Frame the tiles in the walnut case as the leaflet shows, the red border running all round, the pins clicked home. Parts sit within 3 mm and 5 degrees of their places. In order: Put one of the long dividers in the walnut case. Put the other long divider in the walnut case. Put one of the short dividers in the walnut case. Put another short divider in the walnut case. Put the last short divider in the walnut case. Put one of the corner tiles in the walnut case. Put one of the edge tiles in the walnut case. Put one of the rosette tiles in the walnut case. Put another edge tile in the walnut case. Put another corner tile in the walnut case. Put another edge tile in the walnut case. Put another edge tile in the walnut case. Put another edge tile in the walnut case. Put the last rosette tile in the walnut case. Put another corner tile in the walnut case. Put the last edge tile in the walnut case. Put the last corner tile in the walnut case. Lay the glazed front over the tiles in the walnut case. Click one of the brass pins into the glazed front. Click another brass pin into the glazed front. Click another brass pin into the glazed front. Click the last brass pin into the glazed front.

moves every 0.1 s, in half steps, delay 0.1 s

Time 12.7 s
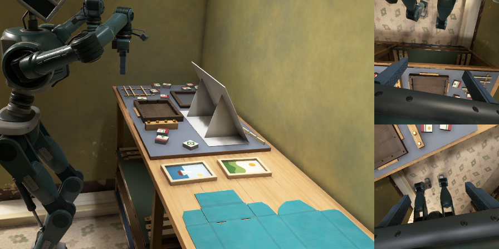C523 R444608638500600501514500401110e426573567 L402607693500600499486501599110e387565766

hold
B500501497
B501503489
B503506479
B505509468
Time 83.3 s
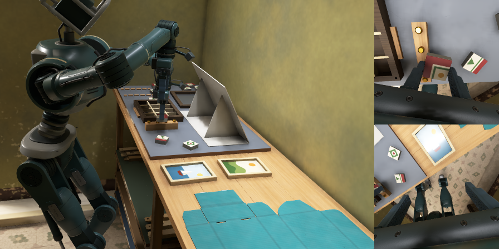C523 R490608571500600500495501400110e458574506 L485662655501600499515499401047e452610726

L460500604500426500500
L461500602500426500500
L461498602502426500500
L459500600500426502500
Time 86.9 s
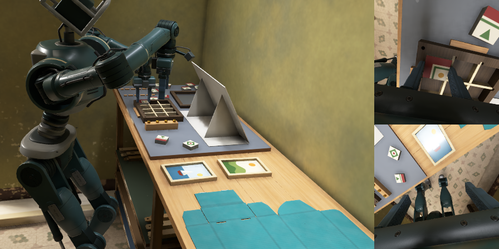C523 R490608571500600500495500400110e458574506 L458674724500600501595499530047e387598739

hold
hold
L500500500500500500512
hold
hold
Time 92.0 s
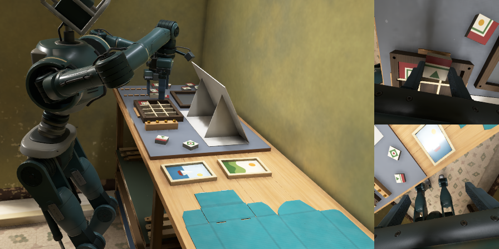C523 R490608571500600500495500400110e459573506 L471666736501600502597499526047e396600741

L504514472
L500510488500498500500
hold
hold
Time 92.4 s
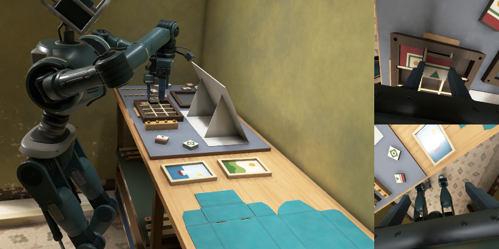C523 R490608571500600500495500400110e459573506 L472669728501600501595499531047e399600741

hold
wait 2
L500502502
L500506502
L500510500
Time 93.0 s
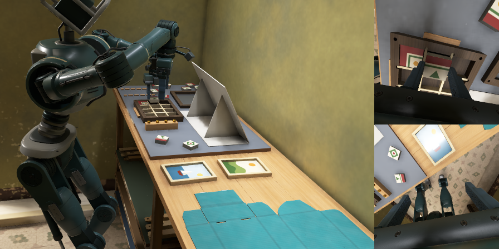C523 R490608571500600500495500400110e459573506 L472669729501600501595499531047e399600741

L500512500
L500512500
L500510500
L500510500
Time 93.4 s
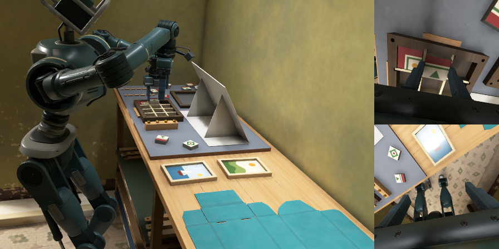C523 R490608571500600500495500400110e459573506 L472672729501600501595499531047e399600741

L500512500
L500510500
L500506500498498500500
hold
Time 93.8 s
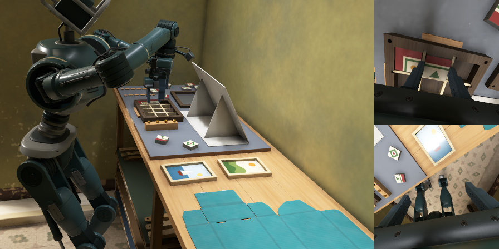C523 R490608571500600500495500400110e459573506 L472674729501600501595499531047e400600741

L500500500500500500500
hold
L500500500500500500512
hold
hold
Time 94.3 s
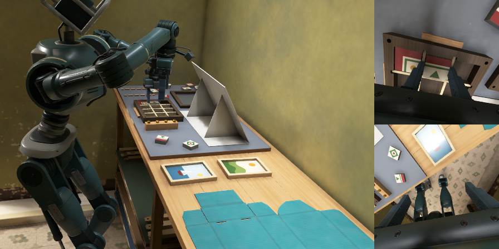C523 R490608571500600500495500400110e459573506 L472674729501600501595499531056e400600741

hold
L500498500
L501484496500502500500
L505470487500504500500
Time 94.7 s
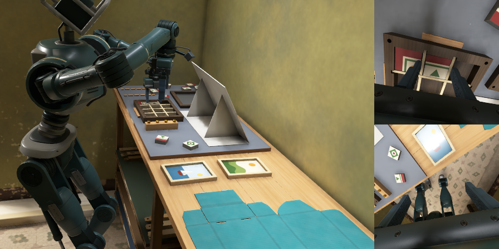C523 R490608571500600500495500400110e459573506 L472674728501600500595499531059e400600741

L519466459500512500500
L534470425502520502500
L542482405502526502500
L545494399500528500500
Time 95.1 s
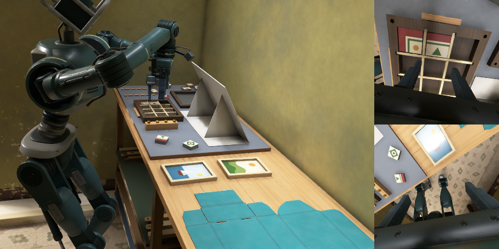C523 R490608571500600500495500400110e459573506 L478667714500600501598500518059e409602741

L544502397498528500500
L541504398498526500500
L541502398498526500500
L543500399498526500500
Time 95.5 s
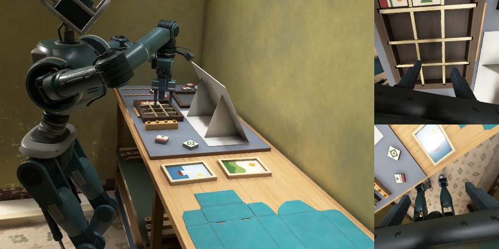C523 R490608571500600500495500400110e459573506 L486668695500600500600500500059e423606740

L545500401500526500500e597512465
L545500401500528500500
L545498401500528500500
L543500399498526500500
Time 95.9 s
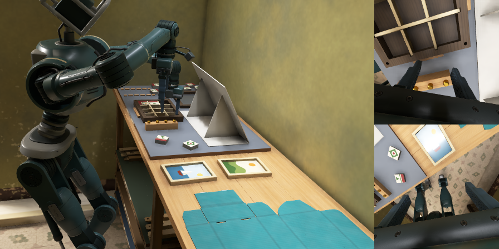C523 R490608571500600500495500400110e458574506 L497667670500600500597500477059e449610728

L543500401498526500500
L543500401500528500500
L543500401500528498500
L543500399500526498500
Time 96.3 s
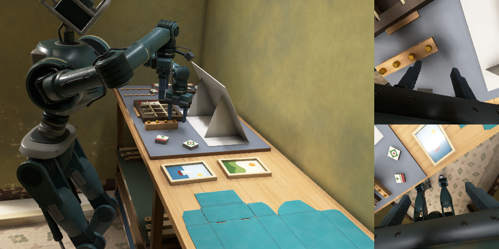C523 R490608571500600500495500400110e458574506 L506668648500600500591500458059e467612712

L545500401498526500500
L545500401498526500500
L543502401500526500500
L540506406500526498500
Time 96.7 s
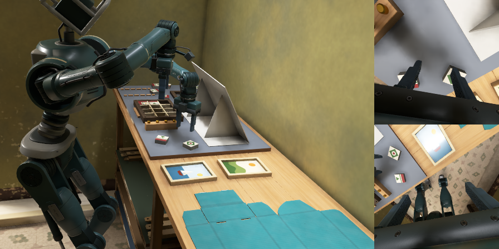C523 R490608571500600500495500400110e458574506 L514668629500600500582500443059e476613698

L531514431498520498500
L521518459498512500500
L510514482
hold
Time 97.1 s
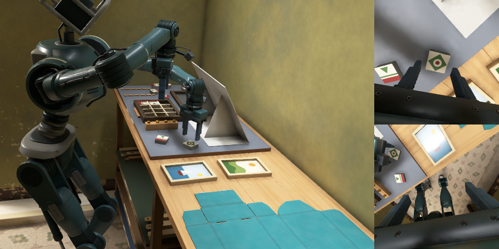C523 R490608571500600500495500400110e458574506 L520671616500600500574500433059e482614680

hold
hold
hold
hold
L500502502
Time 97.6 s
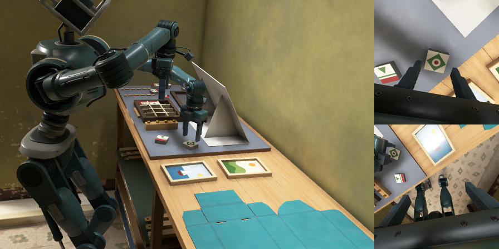C523 R490608571500600500495500400110e458574506 L520671616500600499574500433059e482614681

hold
hold
hold
L500514500500502500500
L500526502
